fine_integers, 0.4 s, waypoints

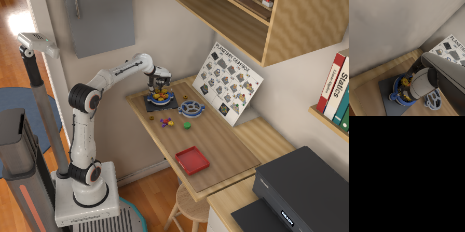R 480 466 82, -1 0 -100, 77 63 -1, 15, tips 22 41 176, 22 90 178, 9 64 89, -15 61 80, -31 60 72. Base. Camera 215 -1037 1245, 18 73 -67, 97 -23 1
47989,46638,8217,-13410,-28366,91,1470,2159,4084,17637,2159,9009,17783,918,6358,8860,-1464,6126,7954,-3114,5962,7242,0,0,0

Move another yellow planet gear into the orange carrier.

47989,46642,8235,-13410,-28368,87,1541,2159,3973,17636,2169,9128,17785,912,6362,8855,-1498,6176,7909,-3007,5873,7242,-3,7,1
